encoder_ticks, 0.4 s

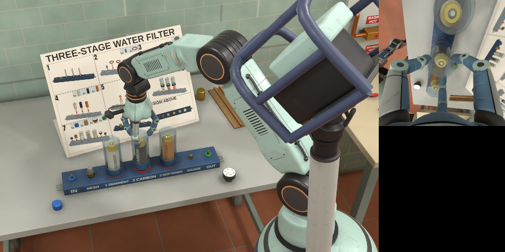R joints 21 31 87 3 55 55, 510 -191 169, 0 1 -100, 23 -97 -1, 48, tips 0 -33 146, 28 14 146, -27 18 146. Torso joints 290. Base. Camera -3 930 1266, 23 -72 -65, -95 -30 1
2282,2405,3041,2087,2674,2669,48,0,-33,146,28,14,146,-27,18,146,290,0,0,2048

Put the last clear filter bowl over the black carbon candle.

2282,2402,3049,2080,2671,3248,33,-1,-17,141,14,8,141,-13,-3,137,290,0,0,2048
